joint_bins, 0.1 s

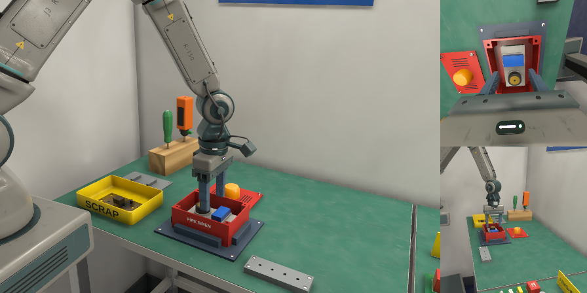R joints 29 34 -12 119 14 28 44, 401 -274 82, 1 -1 -100, -99 10 -1, 65. Torso joints 549. Base. Camera -272 -551 486, 87 34 -35, 38 -93 4

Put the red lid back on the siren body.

131 128 132 124 126 132 118 150 128 128 128 128
